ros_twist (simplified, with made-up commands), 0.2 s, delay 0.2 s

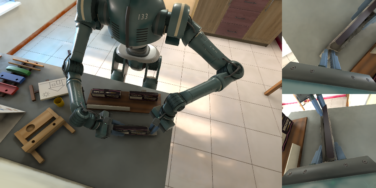R 496 70 33, -20 72 -67, 96 27 0, 35. L 459 213 34, 31 -30 -90, -69 -72 0, 10. Base. Camera 716 186 680, -57 -10 -82, -24 97 6

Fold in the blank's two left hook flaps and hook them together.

right_twist: {linear: {x: 0.000, y: 0.000, z: 0.000}, angular: {x: 0.00, y: 0.00, z: 0.00}}
right_gripper: {position: 0.033}
left_twist: {linear: {x: -0.020, y: -0.006, z: -0.001}, angular: {x: 0.01, y: 0.00, z: -0.36}}
left_gripper: {position: 0.010}
cmd_vel: {linear: {x: 0.000, y: 0.000}, angular: {z: 0.00}}
